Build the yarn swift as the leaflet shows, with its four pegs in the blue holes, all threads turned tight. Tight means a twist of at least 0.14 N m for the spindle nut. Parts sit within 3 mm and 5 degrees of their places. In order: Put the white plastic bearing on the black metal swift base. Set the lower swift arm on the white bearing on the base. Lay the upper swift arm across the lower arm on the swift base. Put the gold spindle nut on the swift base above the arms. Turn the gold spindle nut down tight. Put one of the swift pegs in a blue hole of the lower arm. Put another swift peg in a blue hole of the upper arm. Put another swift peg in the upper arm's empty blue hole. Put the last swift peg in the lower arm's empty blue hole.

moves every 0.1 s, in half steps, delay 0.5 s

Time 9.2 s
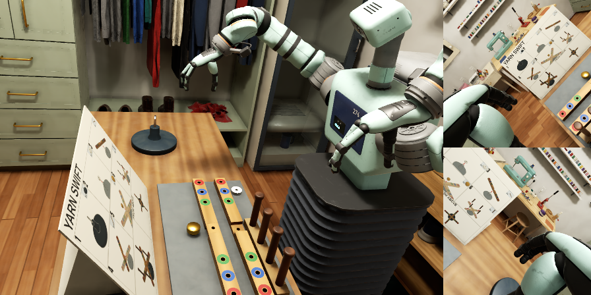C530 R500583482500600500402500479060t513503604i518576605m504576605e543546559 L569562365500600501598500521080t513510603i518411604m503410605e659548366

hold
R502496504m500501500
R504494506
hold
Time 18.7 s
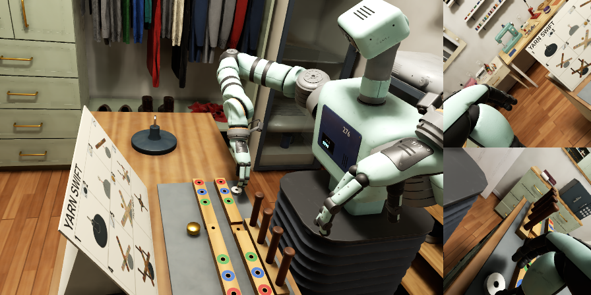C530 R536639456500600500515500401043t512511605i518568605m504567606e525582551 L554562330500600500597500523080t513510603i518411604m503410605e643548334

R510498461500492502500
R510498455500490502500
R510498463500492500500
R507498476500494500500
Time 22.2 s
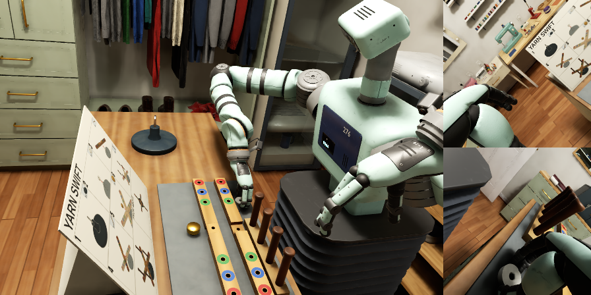C530 R538649444500600500524500403029t513518605i518561605m504557605e519592537 L554562329500600500597500523080t513510603i518411604m503410605e643548334

R491426513500506500500i500494500
R475420523500514500500i500494500
R454428539500524500500i500494500
R441434549500530500500i500494500
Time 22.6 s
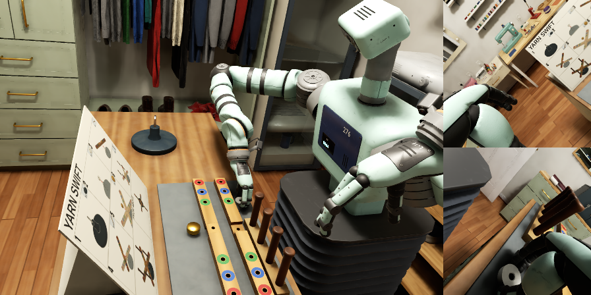C530 R538648444500600500524500403028t513517605i518557606m504558605e518590537 L554562329500600500597500523080t513510603i518411604m503410605e643548334

R437438553500532500500i500493500
R435444558500532500500t500503500i500497499
R433454562500534500500t500508499i500496498m500497500
R433468566500534500500t500506500i500497499m500495500
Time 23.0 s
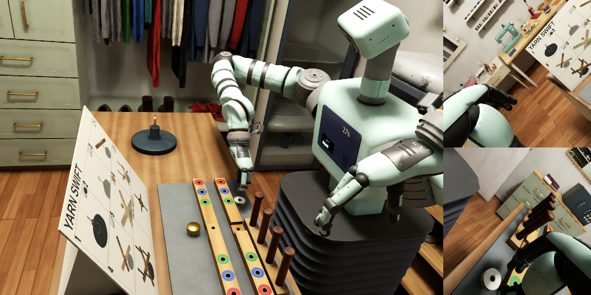C530 R534633448500600500515500401024t513517605i518550606m504558605e522577545 L554562329500600500597500523080t513510603i518411604m503410605e643548334

R432482570500532500500t500506500
R430494574502532502500t500504500i500499501m500495500
R430498576502532502500t500505500m500495500
R432498574500532500500t500505500m500495500
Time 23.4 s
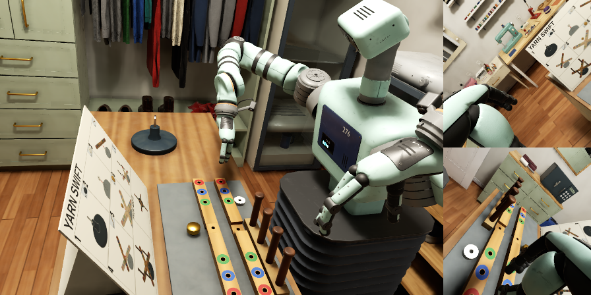C530 R519620460500600500491500400019t513519605i518543605m504558605e531569557 L554562330500600500597500523080t513510603i518411604m503410605e643548334

R432498574500532500500t500505500m500495500e525490517
R432500574502532502500t500505500m500495500
R432498574502534502500t500505500m500495500
R432498576500534502500t500505500m500495500
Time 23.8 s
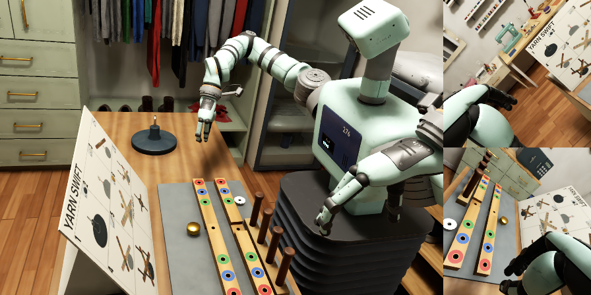C530 R503617476500600500466500406009t513525604i518542605m504552605e541567566 L554562330500600500597500523080t513510603i518411604m503410605e643548334

R432500574500532502500t500505500m500496500
R434500570502530500500t500503499i500498499m500499499
R439498565502528500500t501508497i499495498m500498499
R451498555500524502500t501506498i499496498
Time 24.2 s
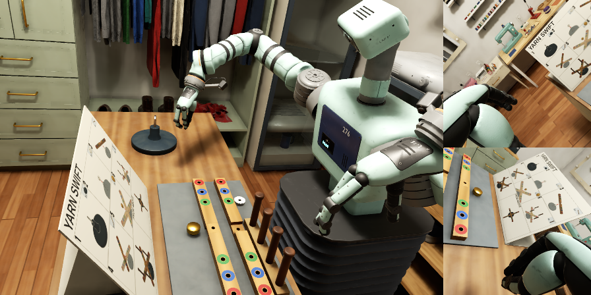C530 R488617493500600500443500417000t513531605i518542605m504546605e546565570 L554562330500600500597500523080t513510603i518411604m503410605e643548334

R464498538500518502500t500504499i500497499
R475498525502512502500
R487498515502508502500t501504499
R494498508
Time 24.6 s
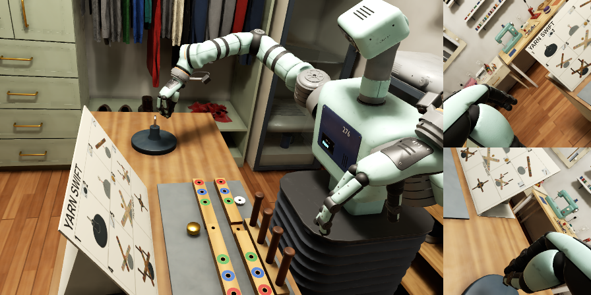C530 R473618509501600500425500434000t513534605i518542605m504542605e546566570 L554562330500600500597500523080t513510603i518411604m503410605e643548334

R498496504500502500500
R502496500
hold
hold
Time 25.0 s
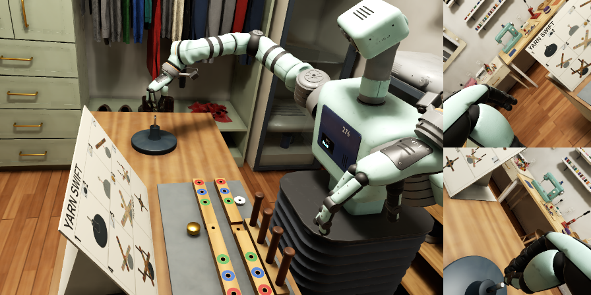C530 R465618517500600500418500443000t512535604i518542605m504542605e545567570 L554562330500600500597500523080t513510603i518411604m503410605e643548334

hold
hold
R502498498
hold
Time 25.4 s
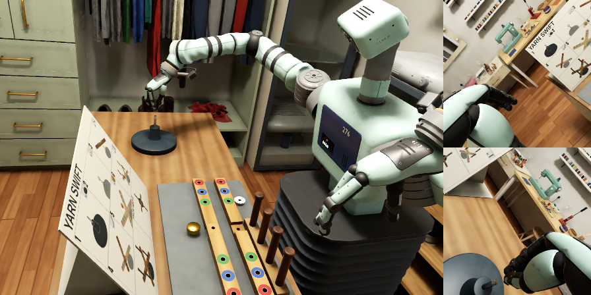C530 R464618518500600500417500445000t512535604i518542606m504542605e545567570 L554562330500600500597500523080t513510603i518411604m503410605e643548334

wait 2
R508498496500496500500t500501499i499499499m500502500
R513500489500494500500t500491500i500509501m500512501
R523502481500490500500t500480500i501523501m500518501
R532506470500486500500t500477500i500520500m500519500
R546510457500480500500i499518499m500516500
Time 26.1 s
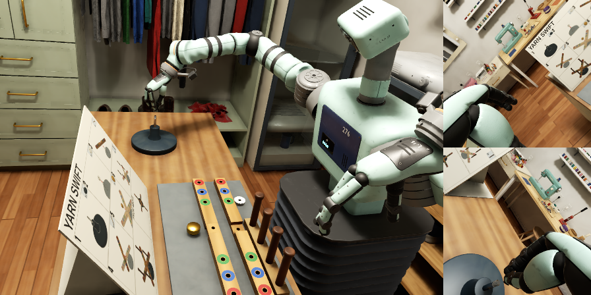C530 R464618517500600500417500445000t512535604i518542606m504542605e545567569 L554562330500600500597500523080t513510603i518411604m503410605e643548334

R559514445500472500500m500510500
R567516436498468500500m500506500
R570518432498468500500e494498494
R572518430500466500500
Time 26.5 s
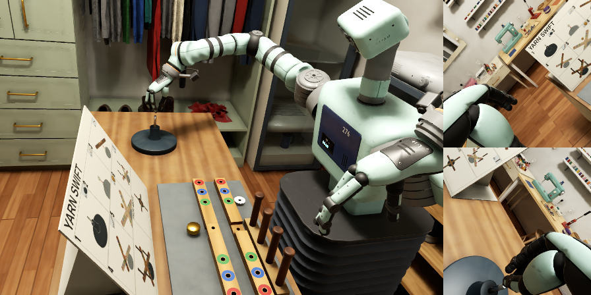C530 R468619514500600500420500440018t512524605i519555607m503554606e546567570 L554562330500600500597500523080t513510603i518411604m503410605e643548334

R574518430500464498500
R574518430500466498500
R572518432500466500500
R572520432498466498500
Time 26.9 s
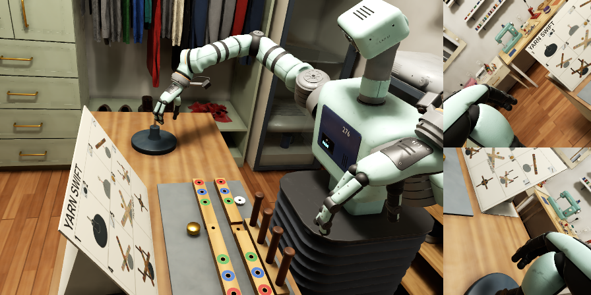C530 R480623501499600500435500424043t512511604i517568605m503567605e546567570 L554562330500600500597500523080t513510603i518411604m503410605e643548334

R572520432498466498500
R572518432500466500500
R572518432500466500500
R572518432498466498500
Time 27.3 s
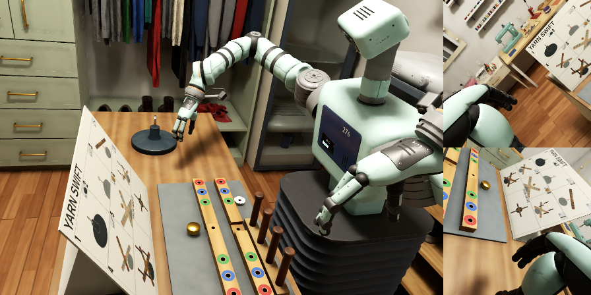C530 R496627485499600501457500410044t512511604i517568605m503568605e542569567 L554562330500600500597500523080t513510603i518411604m503410605e643548334

R574518430498466498500
R571518434500468500500
R567516438500470500500e456520434
R557512447498474500500
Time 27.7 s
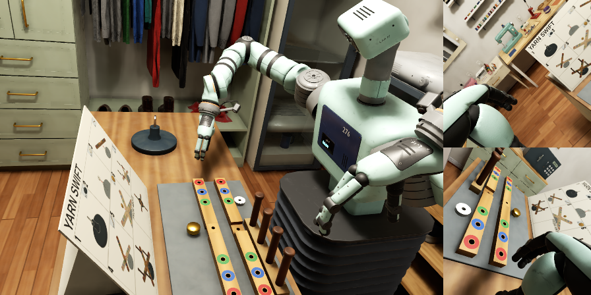C530 R512632470499600501482500402044t512511604i517568605m503568605e533574560 L554562330500600500597500523080t513510603i518411604m503410605e643548334

R546510459498478500500
R531506474500486500500
R517502487500492498500
R512500491
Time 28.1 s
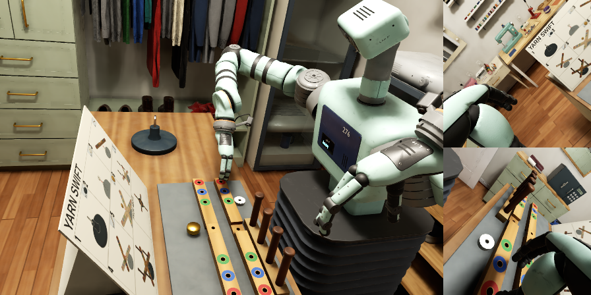C530 R528637454500600501507501400044t512511604i517568605m503568605e523579547 L554562330500600500597500523080t513510603i518411604m503410605e643548334

R510500493498496500500
hold
R504498502
hold
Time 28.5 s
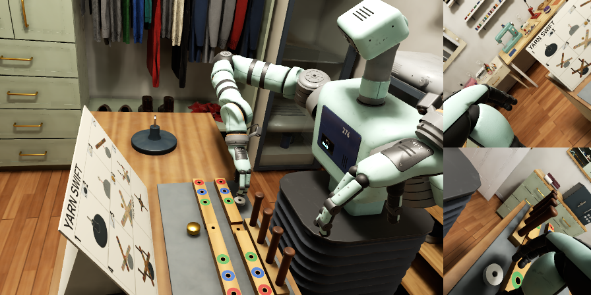C530 R536639446500600500521501402044t512511604i517568605m503568605e519582539 L554562329500600500597500523080t513510603i518411604m503410605e643548334

hold
hold
hold
R500498502
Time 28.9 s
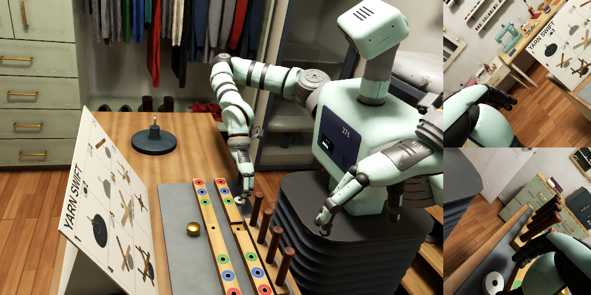C530 R537640444500600500524500403044t512511604i517568605m503568605e518583538 L554562330500600500597500523080t513510603i518411604m503410605e643548334

R500498504
hold
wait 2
R502520502
R502540502t501503500i500497500m500498500
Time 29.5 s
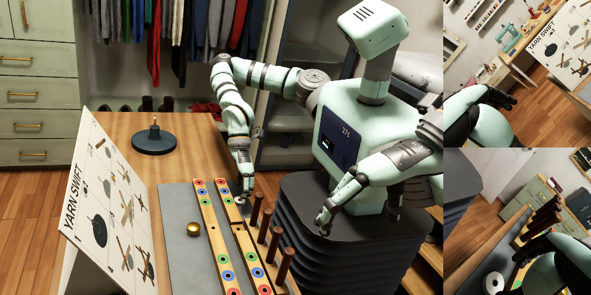C530 R537640445500600500524500403044t512511604i517568605m503568605e518583538 L554562330500600500597500523080t513510603i518411604m503410605e643548334

R502542502t501505500i500498500
R502536502t500502500
R502522502t500503500i500498500m500499500
Rt500499500i500499500
hold
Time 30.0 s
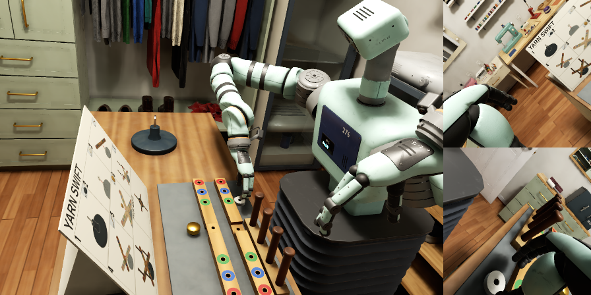C530 R538643445500600500524500403044t512511604i517568605m503568605e518586538 L554562330500600500597500523080t513510603i518411604m503410605e643548334

R502502504502500500500i501500500
hold
hold
Rt500503500i500497500m500497500
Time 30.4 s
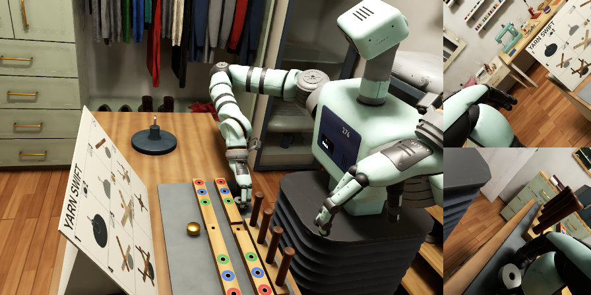C530 R538649445500600499524499403039t513514604i517566605m503566605e518590537 L554562330500600500597500523080t513510603i518411604m503410605e643548334

Rt500505500i500495500m500495500
hold
Rm500495500
Rt500504500i500495500m500495500
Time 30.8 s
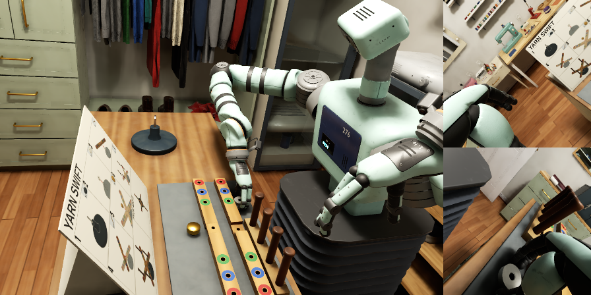C530 R538649445500600500524500403040t513513604i518566605m503566605e518590537 L554562329500600500597500523080t513510603i518411604m503410605e643548334

Rt500504500m500495500
R500502504i500495500m500495500
Rt500501500i500494500m500498500
R500502504t500499500m500501500
Ri500494500m500501500
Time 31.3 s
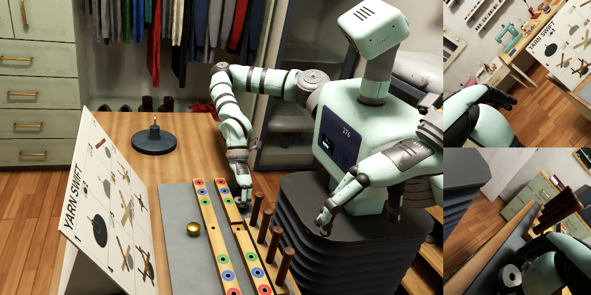C530 R538649445500600500524500403033t513516604i518564605m503560605e518590537 L554562329500600500597500523080t513510603i518411604m503410605e643548334

R500500504i500493500
R500488504i500492499
R500474504i500492499
R502460502i500493500
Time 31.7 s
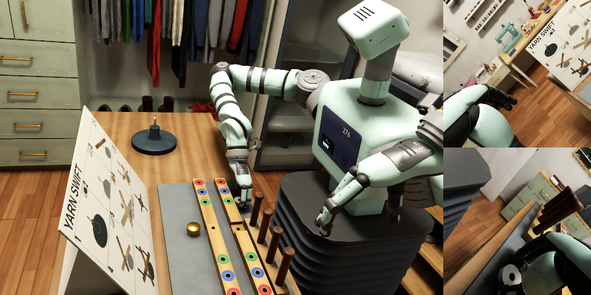C530 R538649444500600500524500403029t513518605i518563606m503557605e518590537 L554562329500600500597500523080t513510603i518411604m503410605e643548334

R504454502t500502500i500499500m500499500
R502458502t501507499i500498499m500498499
R502470502t501507499
R502484502i500497499m500498499
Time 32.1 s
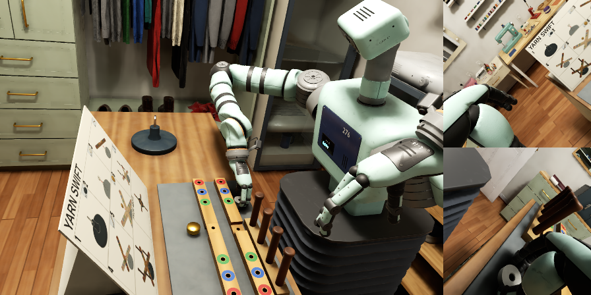C530 R538648445500600500524500403028t513517605i518557606m503558606e518588537 L554562330500600500597500523080t513510603i518411604m503410605e643549334

Ri500496499m500498500
Rt500505499i500495499
Rt500506499
R500496504m500498499
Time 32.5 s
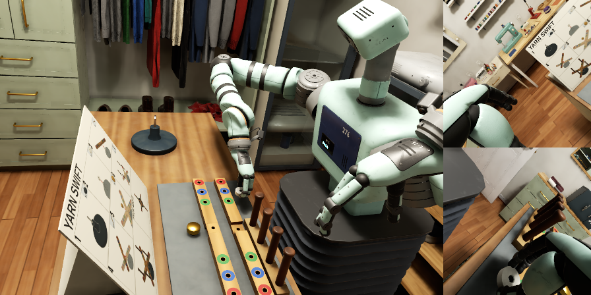C530 R538639445500600500524500403025t513518604i518555606m503557605e518582538 L554562330500600500597500523080t513510603i518411604m503410605e643548334

R493488510500504500500
R481478517500510500500
R469464526500518500500
R458452536500524500500
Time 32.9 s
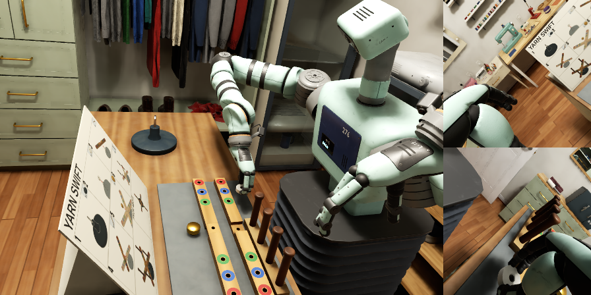C530 R538638445500600500524500403025t513518604i518555605m503556605e518582538 L554562330500600500597500523080t513510603i518411604m503410605e643548334

R448444545500528500500
R441438549500530502500
R435442556500532502500t501508499i499495499m500498500
R433452562500534500500t501509499
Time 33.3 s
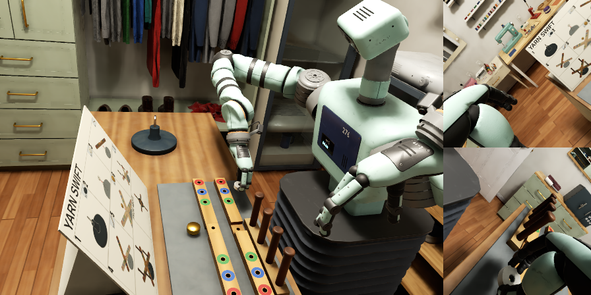C530 R534635447500600501518500402024t513518604i518555605m503556605e520578542 L554562329500600500597500523080t513510603i518411604m503410605e643548334

R432468568500534500500i499494498m500497499
R430484572500534500500
R430492576500534500500
R430496578500534502500
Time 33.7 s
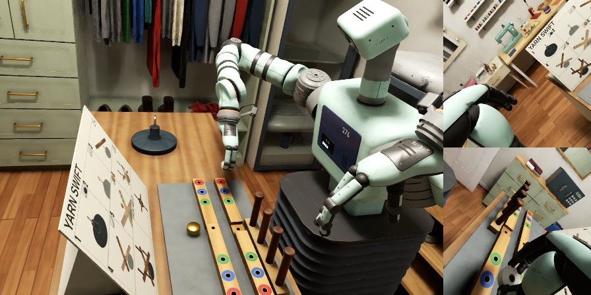C530 R522623457500600500496500400024t513518604i518555605m503556605e529569554 L554562330500600500597500523080t513510603i518411604m503410605e643548334

R430498576500534502500
R430498576502532500500
R432498576502532500500
R432498576500534502500e515496509
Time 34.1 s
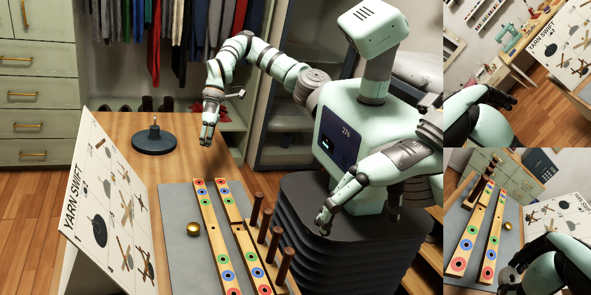C530 R506617472500600500470500405024t513519605i517554605m503556605e539566564 L554562330500600500597500523080t513510603i518411604m503410605e643548334

R430498576500534502500e510492505
R432498574502532502500
R436498570502530502500
R443498563502528500500
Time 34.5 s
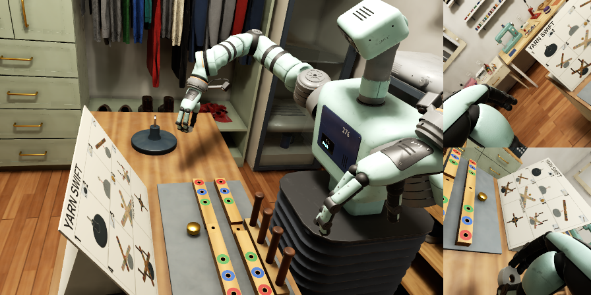C530 R490617490501600500447500415024t513518605i517554605m503556605e545566569 L554562330500600500597500523080t513510603i518411604m503410605e643548334

R457498548502522500500
R468498534500516502500
R481498521500510502500
R491496513502506502500t500506499i500497500m501499500
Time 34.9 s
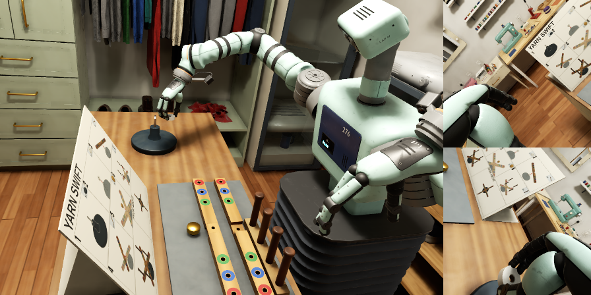C530 R475617506500600500427500431024t513518605i517554605m503556605e546565570 L554562330500600500597500523080t513510603i518411604m503410605e643548334

hold
Ri500496499
R502498500
hold
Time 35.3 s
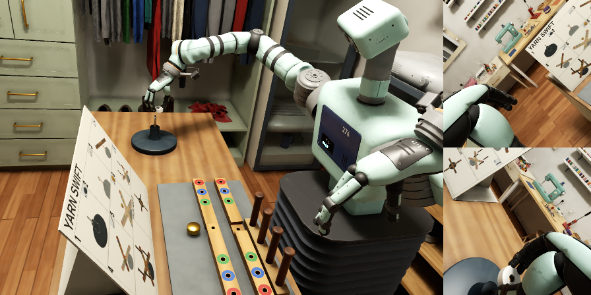C530 R465617516500600500418500443024t513518605i517554605m503556605e546566569 L554562330500600500597500523080t513510603i518411604m503410605e643548334

hold
hold
R502496498
hold
